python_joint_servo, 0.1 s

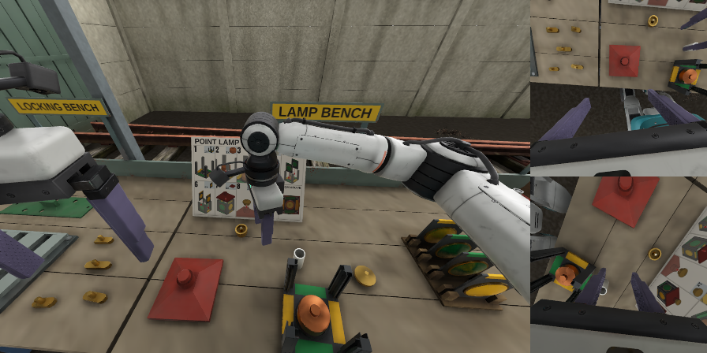R joints 87 21 -81 97 89 -99 -22, 434 -49 156, -2 0 -100, 99 14 -2, 57. L joints 123 52 -85 123 124 -104 76, 310 199 316, 0 0 -100, 0 -100 0, 128. Torso joints 377. Base. Head -9 37. Camera 156 -13 540, 79 -12 -61, -15 -99 0
right.servo_j([1.525, 0.359, -1.410, 1.691, 1.562, -1.726, -0.381])
right.gripper.move(0.057)
left.servo_j([2.142, 0.915, -1.492, 2.146, 2.165, -1.808, 1.319])
left.gripper.move(0.128)
torso.move(0.377)
base.move(0.000, 0.000, 0.000)
head.move(-0.151, 0.651)

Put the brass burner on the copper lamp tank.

right.servo_j([1.492, 0.233, -1.448, 1.444, 1.480, -1.662, -0.614])
head.move(-0.152, 0.651)
